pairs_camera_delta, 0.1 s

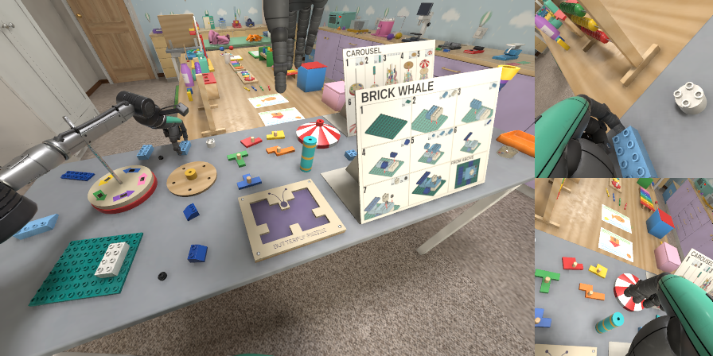R 23 -169 290, 2 71 70, 8 -70 71, 96, tips 15 -12 123, 21 106 124, 4 106 125, -13 107 122, -28 104 102. L -310 -121 670, 3 71 71, 3 71 -71, 41, tips 15 -7 124, 15 -83 125, 6 -44 74, -10 -41 66, -21 -39 60. Base. Head 5 28. Camera 400, -2 -71 -70

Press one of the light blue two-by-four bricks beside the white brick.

R: position x=+0 y=+0 z=+0 | L: grip=-17 thumb thumb_x=+3 thumb_y=-31 thumb_z=-4 index index_x=+4 index_y=+29 index_z=-5 middle middle_x=+0 middle_y=+0 middle_z=-3 ring ring_x=+0 ring_y=+0 ring_z=-2 little little_x=+0 little_y=+0 little_z=-2 | base forward=+0 left=+0 turn_left=+0.0
